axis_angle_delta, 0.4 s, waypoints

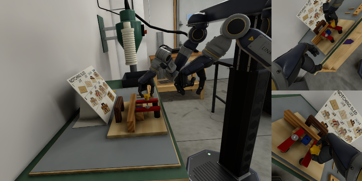R 485 -148 120, 0 1 -100, 97 -26 0, 22, tips 16 21 124, 16 72 126, 7 44 68, -10 41 60, -21 40 54. L 423 139 215, 0 0 -100, -77 64 0, 38, tips 15 -20 124, 24 -73 125, 7 -73 125, -10 -40 66, -21 -39 60. Base. Camera 775 545 417, -30 -90 -33, -93 35 -11

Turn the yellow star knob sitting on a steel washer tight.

right position: 0.0 -0.1 0.0; rotation: -0.03 -0.02 1.00 16.3; gripper: 3.1; thumb: 0.0 -0.6 0.0; index: 0.0 0.8 0.0; middle: 0.0 0.0 0.3; ring: 0.0 0.0 0.3; little: 0.0 0.0 0.3
left position: 0.0 -0.1 0.0; rotation: 0.09 0.77 -0.63 0.2; gripper: 3.9; thumb: 0.0 0.0 0.0; index: 0.0 0.0 0.0; ring: 0.0 0.0 0.0; little: 0.1 0.0 -0.1
base: 0.0 0.0 0.0
